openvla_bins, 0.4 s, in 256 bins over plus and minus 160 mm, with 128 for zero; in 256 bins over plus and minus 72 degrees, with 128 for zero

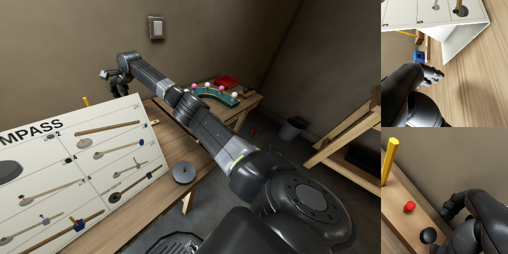R -339 -140 637, -8 72 69, -85 -41 33, 50, tips 15 14 125, 24 80 125, 6 79 125, -10 41 66, -22 39 60. L -539 305 199, -50 43 75, -44 62 -65, 96, tips 15 12 123, 21 -106 124, 4 -106 125, -13 -107 122, -28 -104 102. Base. Head -41 38. Camera 470, 9 -72 -69

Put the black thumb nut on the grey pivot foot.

128 148 146 128 127 128 120 128 131 128 128 127 129 128 127 129 128 128 128 128 128 128 128 128 128 128 128 128 255 128 128 128 128 128 128 128 128 128 128 128 128 128 128 128 128 128 128 128 128
